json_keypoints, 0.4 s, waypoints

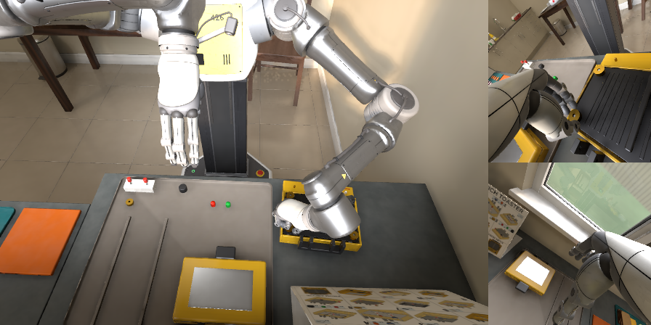R 561 38 443, 0 0 -100, 100 0 0, 104, tips 9 -10 133, 25 112 135, 7 113 135, -11 113 131. L 550 262 75, 0 1 -100, 63 77 1, 20, tips 15 -32 134, 26 -69 135, 7 -67 136, -11 -45 64. Base. Camera 949 150 836, -64 -3 -77, -4 100 0
{"right": {"points": [561.3, 38.3, 562.5, 499.2, 38.1, 442.7, 622.9, 38.2, 442.4], "thumb": [8.8, -10.0, 133.1], "index": [24.9, 112.2, 134.9], "middle": [6.5, 112.7, 135.3], "ring": [-11.4, 113.1, 131.3]}, "left": {"points": [549.5, 261.3, 194.7, 562.4, 277.4, 74.8, 537.2, 246.5, 74.6], "thumb": [15.5, -31.7, 133.8], "index": [26.1, -68.9, 135.5], "middle": [6.7, -66.8, 135.6], "ring": [-10.8, -44.7, 63.7]}, "base": [0.0, 0.0, 0.000]}

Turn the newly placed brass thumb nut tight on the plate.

{"right": {"points": [561.2, 38.6, 562.7, 499.1, 38.5, 442.8, 622.8, 38.5, 442.6]}, "left": {"points": [549.9, 262.7, 195.5, 544.4, 285.5, 75.7, 555.4, 242.1, 75.3], "thumb": [15.5, -29.7, 133.8], "index": [26.1, -71.9, 135.5], "middle": [6.8, -71.5, 135.6], "ring": [-10.8, -44.6, 65.7]}, "base": [0.0, -0.1, -0.001]}
